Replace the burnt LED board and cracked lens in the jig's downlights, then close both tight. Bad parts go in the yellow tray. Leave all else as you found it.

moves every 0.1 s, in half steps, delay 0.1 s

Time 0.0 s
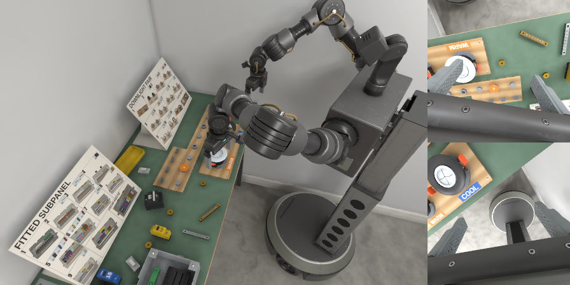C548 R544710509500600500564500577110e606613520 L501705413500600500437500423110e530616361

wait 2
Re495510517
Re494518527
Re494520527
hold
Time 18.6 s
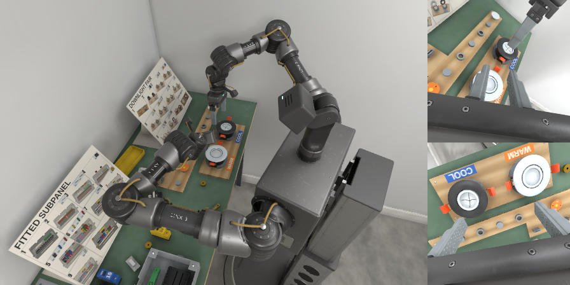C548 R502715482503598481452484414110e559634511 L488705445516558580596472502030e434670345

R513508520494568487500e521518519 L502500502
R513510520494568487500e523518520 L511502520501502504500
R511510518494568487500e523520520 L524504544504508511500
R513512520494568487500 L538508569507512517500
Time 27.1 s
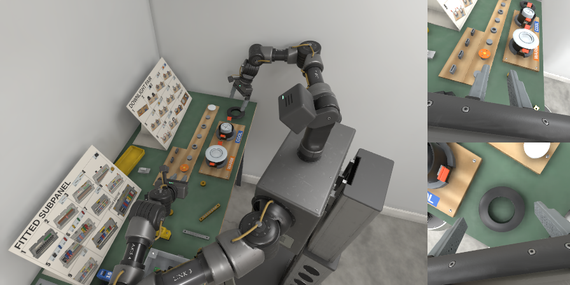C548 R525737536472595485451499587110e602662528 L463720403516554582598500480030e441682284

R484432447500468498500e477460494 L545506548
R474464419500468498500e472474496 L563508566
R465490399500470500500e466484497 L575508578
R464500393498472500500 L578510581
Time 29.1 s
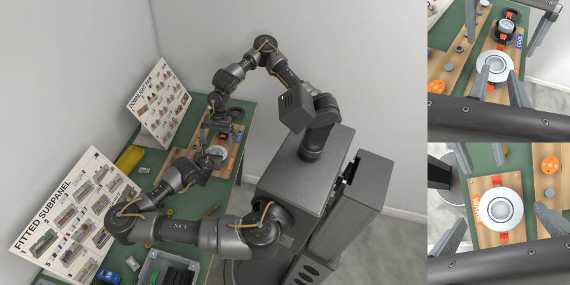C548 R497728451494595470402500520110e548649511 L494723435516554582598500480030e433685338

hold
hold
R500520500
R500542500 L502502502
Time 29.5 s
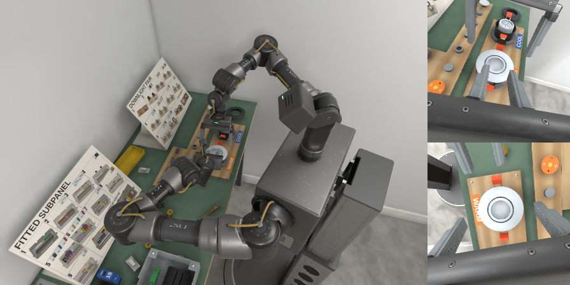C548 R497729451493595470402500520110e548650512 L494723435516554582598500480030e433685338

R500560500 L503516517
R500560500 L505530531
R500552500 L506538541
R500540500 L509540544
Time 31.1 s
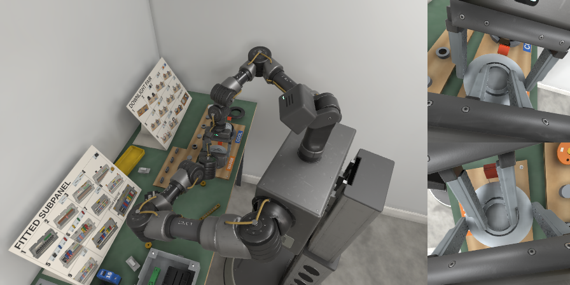C548 R497746451494595469402500520101e545662513 L498742453517553583598500480030e441707349

R500488502500500500490e502484498
R498488502
R498492502
hold
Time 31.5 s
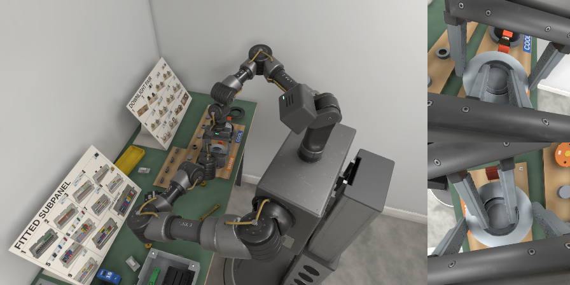C548 R497744451494595470402500520101e545660512 L498742453517552584598500480030e441708349

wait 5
R497500504
hold
hold
L500512500
L498500498
L499490494
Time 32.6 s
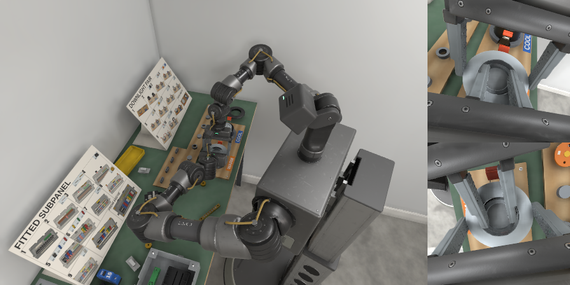C548 R497744451494595469402500520101e545660512 L498742453516553583598500481030e441707349

L497478483
L494462463
L490452446
L486446433
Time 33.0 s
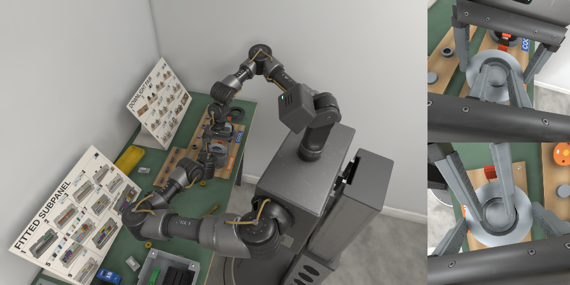C548 R497744452494595469402500520101e546660512 L497735447516554582598500480030e437699346

R500498500500502500500 L483444427e471430441
R501482504500508500500 L468450420
R504464513500516500500 L450460417
R512458540500526500500 L436472417
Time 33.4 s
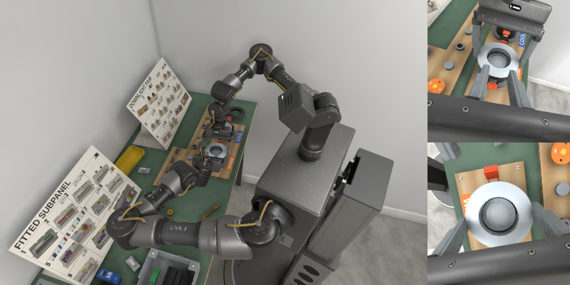C548 R497741453492595470403500525101e548658513 L490726431516554582598500481030e433688330

R523464570500532500500 L428480418
R532480596500536500500 L425486422
R536494607500534500500e597500541 L427486424
R537500611500534500500e598502535 L427486426
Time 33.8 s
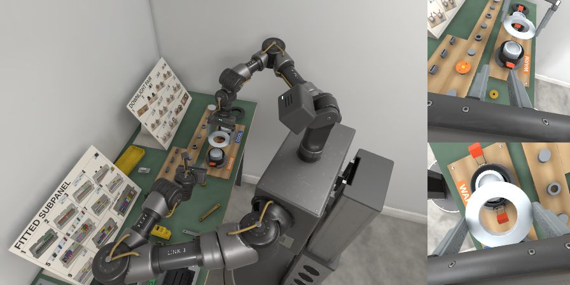C548 R503736470485595472412500547101e565657521 L475722415516554582598500480030e435685302

R538500609500534500500 L430486428
R538500609500536498500 L442488440
R537500611500536500500 L458492457e523482441
R536502609500536500500 L481498481e512490476
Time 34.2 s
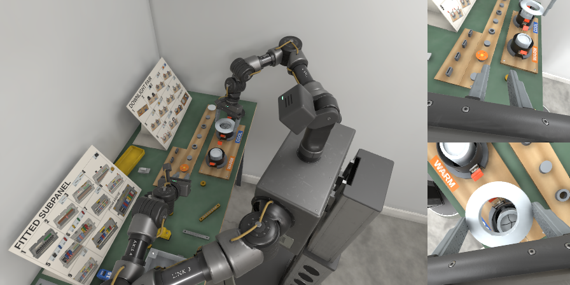C548 R510736492479595476426500567101e583659526 L464720402516554582598500480030e441682284

R537502611500536500500 L493500495e504494488
R535500611500536500500
R538502609502536498500
R536500609502534498500e548504501
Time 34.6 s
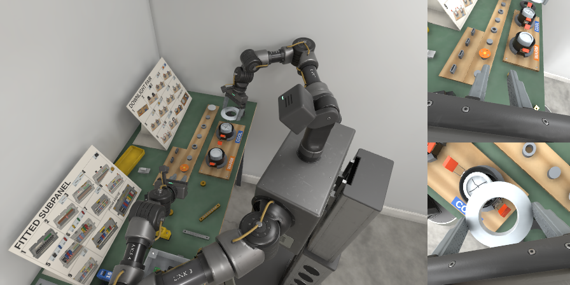C548 R518736515474595482445500584101e597662528 L463719402516554582598500480030e441681283

R536506607502532500500e540506500
R533522598500532500500e532516501
R530544584500530500500e520526501
R515566549e510530504
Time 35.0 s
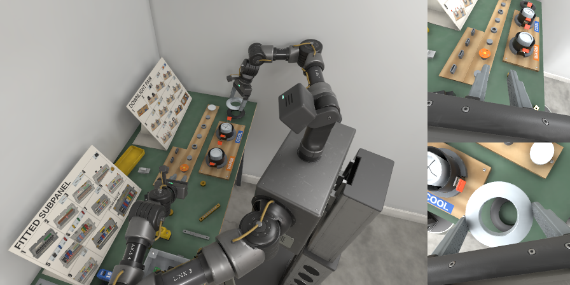C548 R525741535471595488465501594101e604664528 L463720402516554582598500480030e441681283

R505578519502506500500e497530504
R500568502e493524503
R498548498
R498530498
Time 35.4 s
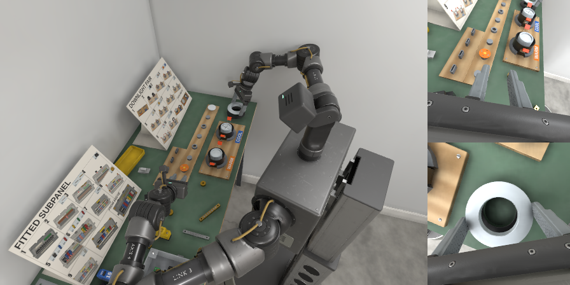C548 R525754537470595490468500595101e603669528 L463720402516554582598500480030e441681283

R500524498
hold
hold
hold
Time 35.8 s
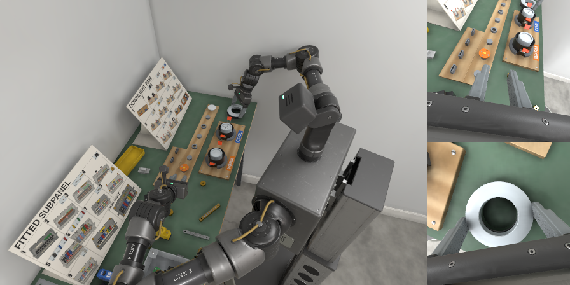C548 R525756537470595490468500595101e602671529 L463720402516554582598500480030e441681283

hold
R500506500500500500510
hold
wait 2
R500492498
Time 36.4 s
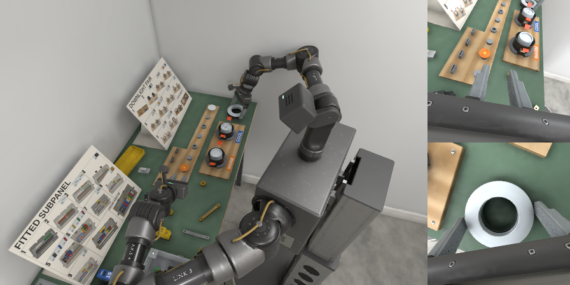C548 R525757537470595490468500595110e602671529 L463720402516554582598500480030e441681283

R500474498500496498500
R502450498502490498500
R502428500505484497500
R500414490507478495500
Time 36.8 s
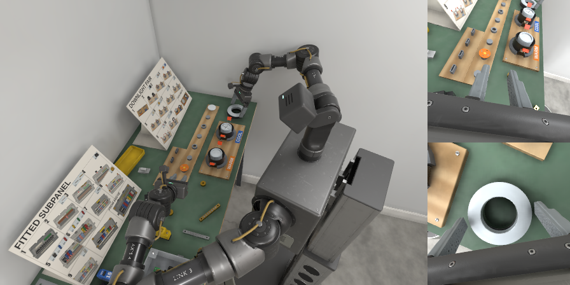C548 R526750537471595489464500593110e603667528 L463720402516554582598500480030e441681283

R492414472507470491500e477446494
R482432445507468491500
R472460417507470491500
R465484397507472493500
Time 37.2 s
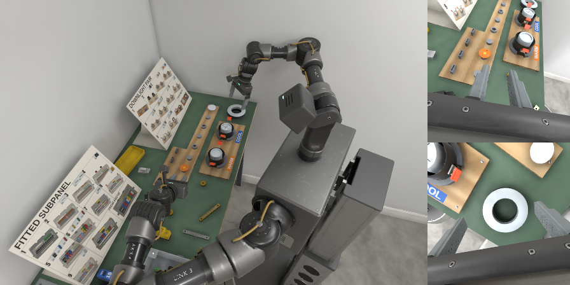C548 R523735530478597489446497584110e597659527 L463720402516554582598500480030e441681283

R464496393507472493500
R464500391507472493460
R464500391505472493500e421476486
R464500391505472493500e414474481
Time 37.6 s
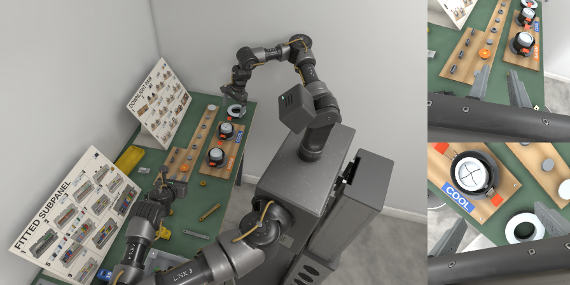C548 R516734508485598491430495572106e583655526 L463719402516554582598500480030e441681283

R464498393505472493500e407472473
R464500391505470493500e401460462
R464500393507472493500e398458454
R464500393507472495500e397466446
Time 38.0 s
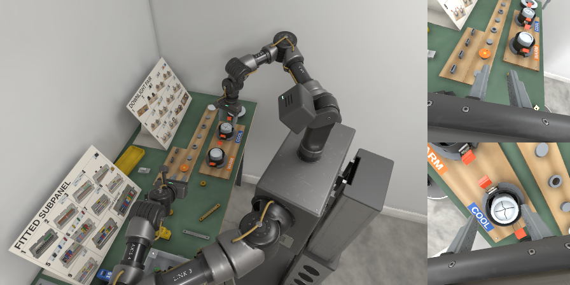C548 R509734486492599493417497556070e563647518 L463720402516554582598500480030e441681283

R464498393507472495500
R466498394505472493500
R465500397505474493500
R469500412505476495500
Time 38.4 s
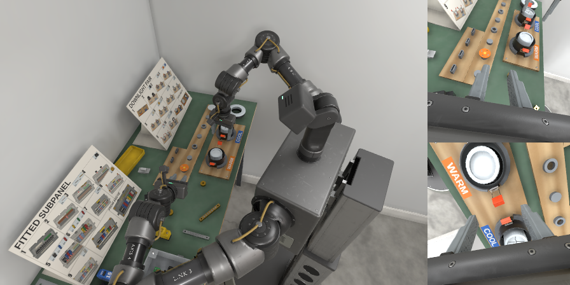C548 R502734465497600497408498539070e542644505 L463720402516554582598500480030e441681283

R476500432505482497500
R487498455502488498500
R495500481
hold
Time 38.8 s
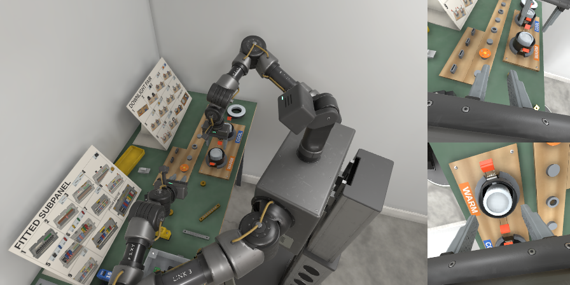C548 R497734452500600500404500528070e533643497 L463720402516554582598500480030e441681283

hold
R500500500
hold
hold
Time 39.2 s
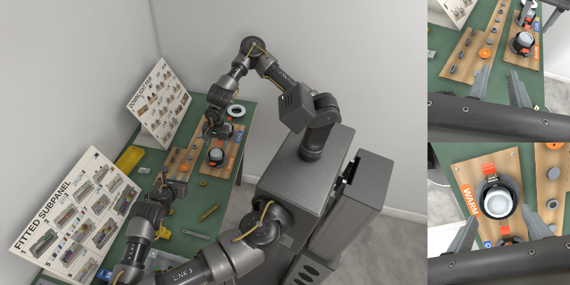C548 R497734452499600500404500528070e533643497 L463720402516554582598500480030e441681283

hold
hold
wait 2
R500498498
hold
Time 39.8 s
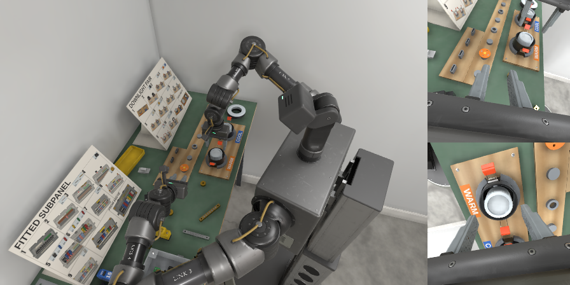C548 R497734452499600500404500528070e533643497 L463720402516554582598500480030e441681283

hold
R502500500
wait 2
R500520502
R500540502
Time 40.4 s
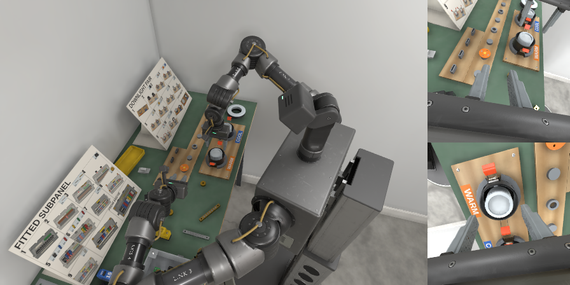C548 R497735452499600500404499528070e533644497 L463719402516554582598500480030e441681283

R502548502500500498500e486528500
R500540502
R500534502
R502528500
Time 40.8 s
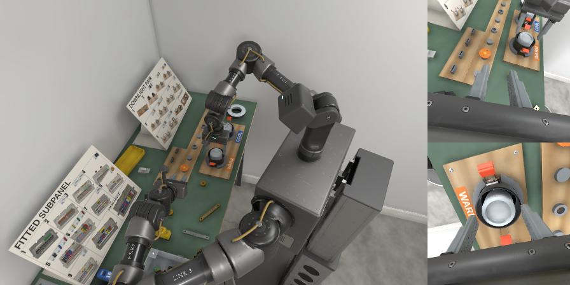C548 R497744452500600500404500528070e530649497 L463720402516554582598500480030e441681283

R502518500
hold
hold
R500498500500500500460
R500498500500500500460
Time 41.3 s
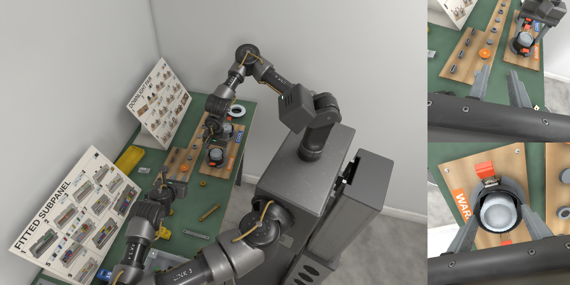C548 R497746452500600500404500528070e530651497 L463720402516554582598500480030e441681283

R500500500500500500460
R500500500500500500460
R500500500500500500490
R500500500500500500490
R500500500500500500490
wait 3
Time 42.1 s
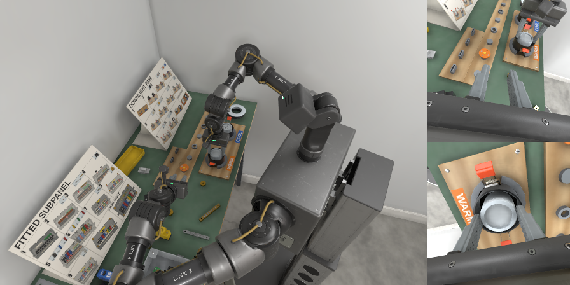C548 R497746452500600500404500528056e530651497 L463720402516554582598500480030e441681283

hold
R500500500500456500500
R500500500500412500500
R500500500500386502500e501484494
R500500500500384502500
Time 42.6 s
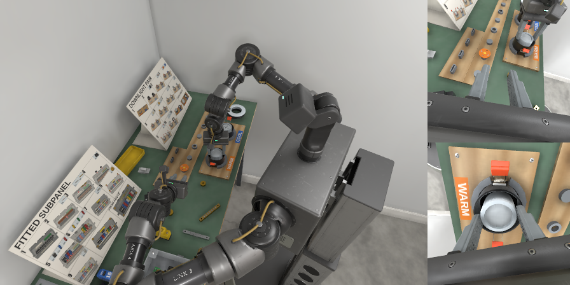C548 R497746452500600500402500480056e530650496 L463720402516554582598500480030e441681283

R500500500500386500500
R500500500500386500500
R500500500500386500500e499486494
R500500500500384502500
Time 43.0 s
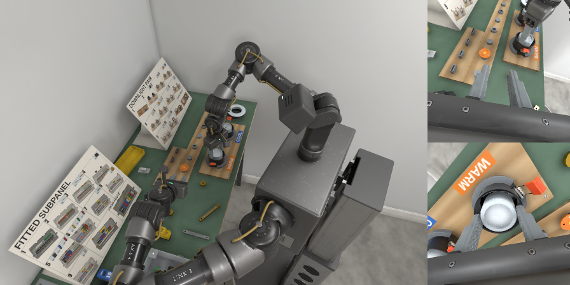C548 R497746452500600500447500415056e530647495 L463720402516554582598500480030e441681283

R500500500500386502500
R500500500500386500500e501486494
R500500502500386500500
R500500502500386500500
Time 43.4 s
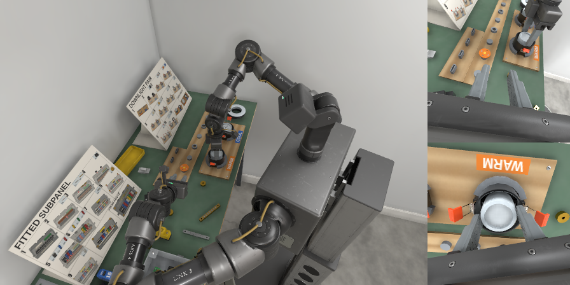C548 R497746452500600500524500403056e530644494 L463720402516554582598500480030e441681283

R500500502500388500500e499484492
R500500502500384500500
R500500502500384500500
R500500502500386500500
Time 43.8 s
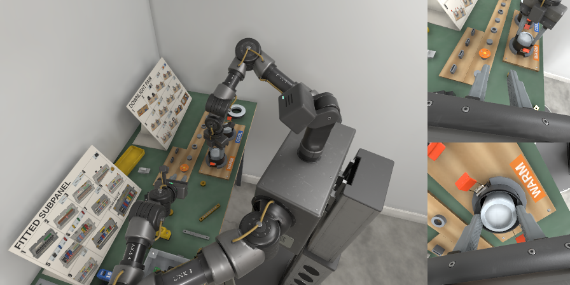C548 R497746452500600500586500450056e530642492 L463720402516554582598500480030e441681283

R500500502500388500500e500484490
R500500502500386500500
R500500502502384502500
R500500502502384502500
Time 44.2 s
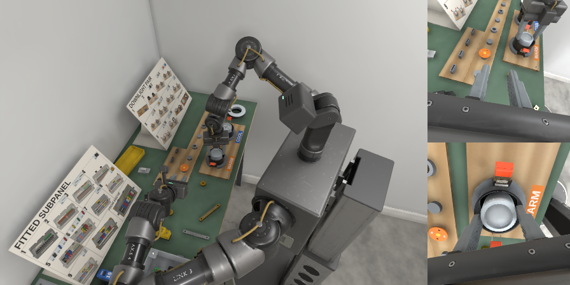C548 R497746452500600500597500526056e530639491 L463720402516554582598500480030e441681283

R500500502500384500500e498484488
R500500502500394500500
R500500502502432500500
R500500502502472500500
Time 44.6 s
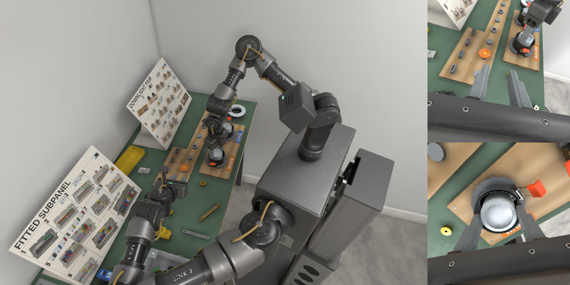C548 R498746452500600500558500581056e529637489 L463719402516554582598500480030e441681283

hold
hold
R500500502500500500510
R500500502500500500508
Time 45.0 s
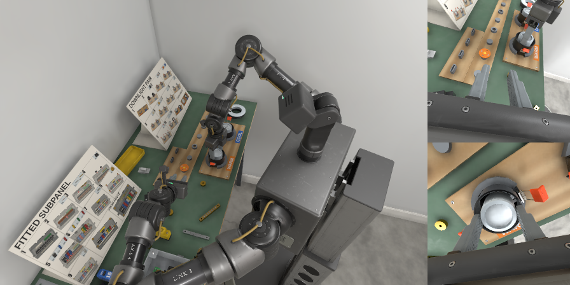C548 R497746452500600500556500583057e529637489 L463720402516554582598500480030e441681283

hold
hold
R500500500500508500500
R500500500500546500500
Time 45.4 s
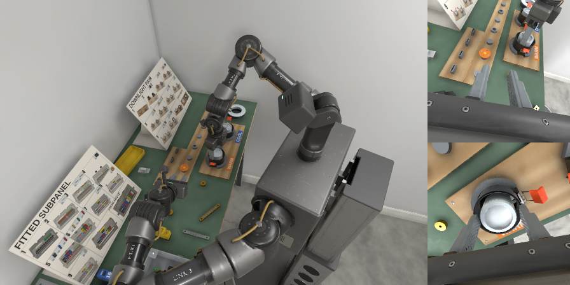C548 R497746452500600500557500582064e529637489 L463720402516554582598500480030e441681283

R500500500500588500500
R500500500500614500500e501510506
R500500498500620500500
R502500500500618500500
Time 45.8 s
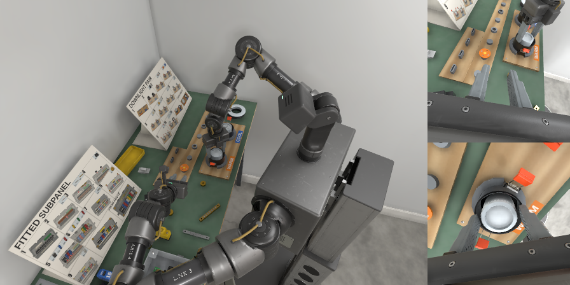C548 R497746452500600500597500526064e530639490 L463720402516554582598500480030e441681283

R500500500500620500500
R500500500500620500500e499510506
R500500500500618500500
R500500500500620500500
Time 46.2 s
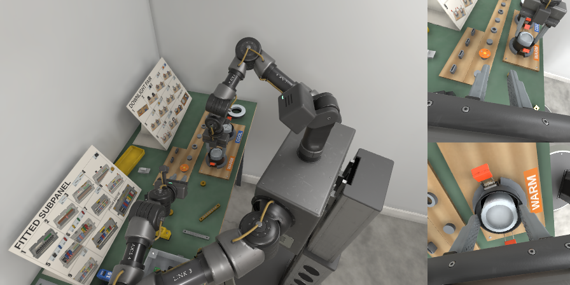C548 R497746452500600500584500446064e530642492 L463719402516554582598500480030e441681283

R500500500500620500500
R500500500500618500500e499510504
R502500500500618500500
R500500500500620500500
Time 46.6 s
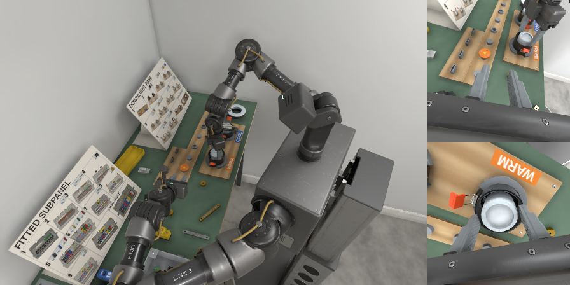C548 R497746452500600500516500401064e530644494 L463720402516554582598500480030e441681283

R500500500500620500500
R500500500500620500500e499510504
R500500500500620500500
R500500500500618500500
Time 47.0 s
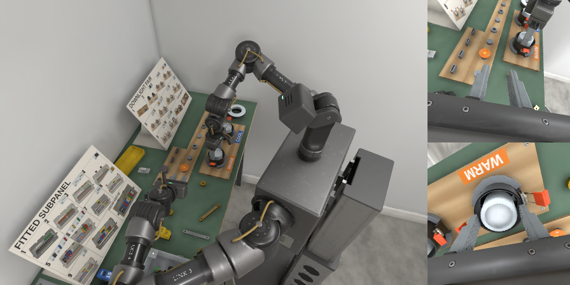C548 R497746452500600500437500422064e530647495 L463720402516554582598500480030e441681283

R500500500500618500500
R500500500500620500500e499510504
R502500500500620500500
R500500500500618500500
